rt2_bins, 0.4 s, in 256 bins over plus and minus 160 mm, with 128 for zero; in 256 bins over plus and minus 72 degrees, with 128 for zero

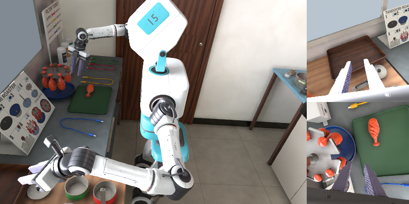R 570 -349 1027, 20 5 -98, -92 35 -17, 35. L 494 517 1127, 76 -24 -60, -30 -95 0, 35. Base. Camera 161 998 1793, -7 -81 -58, -100 1 10

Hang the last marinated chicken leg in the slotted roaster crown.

0 114 124 102 102 138 134 184 128 128 128 128 128 128 185 128 128 128
